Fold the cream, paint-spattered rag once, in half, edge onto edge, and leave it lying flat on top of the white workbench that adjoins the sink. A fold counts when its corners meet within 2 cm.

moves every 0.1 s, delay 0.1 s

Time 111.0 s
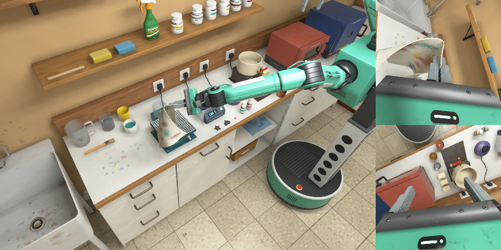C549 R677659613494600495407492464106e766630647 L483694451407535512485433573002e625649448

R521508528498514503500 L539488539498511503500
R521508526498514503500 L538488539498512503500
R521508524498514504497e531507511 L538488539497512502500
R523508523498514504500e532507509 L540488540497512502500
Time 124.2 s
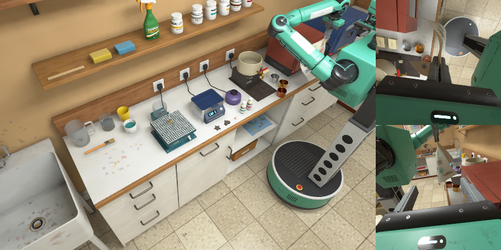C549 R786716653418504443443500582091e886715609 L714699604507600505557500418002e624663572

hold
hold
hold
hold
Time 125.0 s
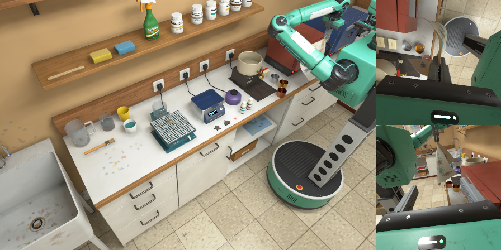C549 R786716653418504443443500582091e886715609 L714699604507600505557500418002e624663572

hold
hold
hold
hold
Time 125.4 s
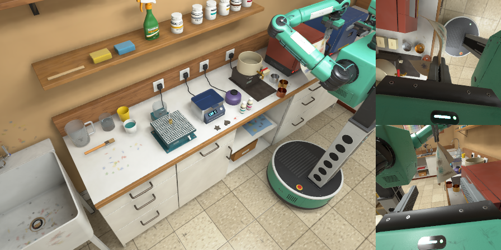C549 R786716653418504443443500582091e886715609 L714699604507600505557500418002e624663572

hold
hold
hold
hold
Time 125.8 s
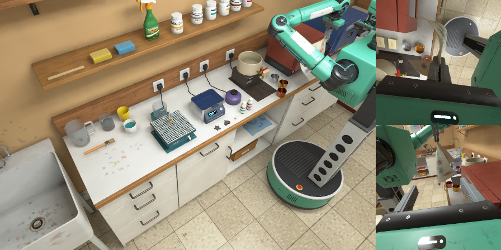C549 R786716653418504443443500582091e886715609 L714699604507600505557500418002e624663572

hold
hold
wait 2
R492504491499499501496 L499499498500508500500
R484510483498499502493 L497499498500515500500
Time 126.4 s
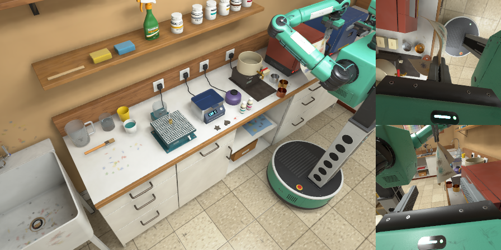C549 R786716653418503443443500582091e886715609 L714699604507600505556500417002e624663572

R480512479498500503500 L496499499500518500500
R480512479498500503497 L496500499500519500500
R480512479498500503500 L497500498500519500500
R480512480498499502497 L497499498500519500500e500507503
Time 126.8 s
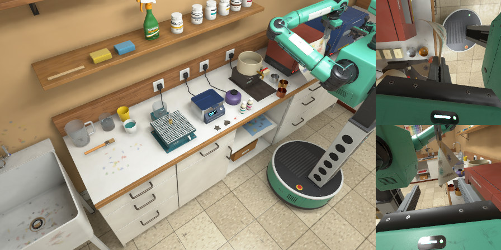C549 R778721645418498442442500582081e886714609 L712699604508600503532500405002e623667574

R481512480499499502500 L497499499500519500500e498499498
R481512480499500502497e498485512 L497499499500519500500e498493495
R481512479498500503500e497477517 L497499498501518500500
R480512479498500503497e494476522 L497499498501518500500
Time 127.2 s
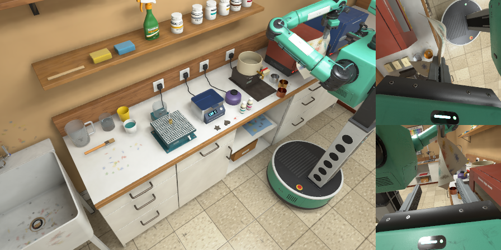C549 R770727637419494442442500581075e886712611 L711699604508600500506500400002e622667573

R480512480498500502500e492481524 L497499498500519500500e499500500
R480512480498499502497e490484526 L497500499500519500500e499493496
R481512480498499502500e487488528 L497499498500518500500
R481513479499500503497e486492528 L497499498500518500500e500503501
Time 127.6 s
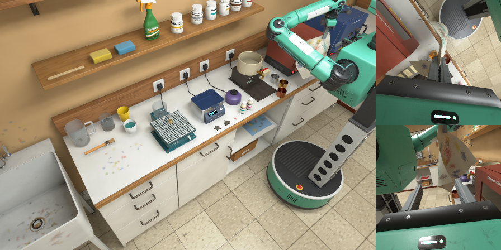C549 R762732629420488441441500580069e883703621 L710699604508600498479500402002e622667572

R480513480499500503500e484495528 L497499498500519500500e501499500
R480512480498499502497e482499529 L497500499500519500500e500494497
R480512480498499502500 L497499498500518500500
R481513479498500502497 L497499498500518500500e500502501
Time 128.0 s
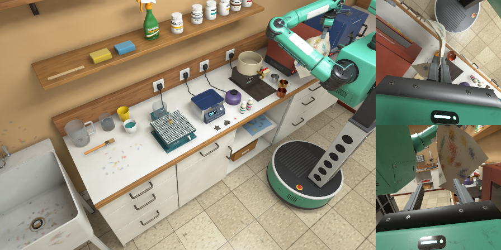C549 R753738621421484441440500580063e876701632 L709699605507600496453500412002e621666572

R481512479499500502500 L497499498500519500500e499499499
R482511481499500502500 L497499499500518500500e499493496
R488507487e485507516 L498499498501511500500
hold
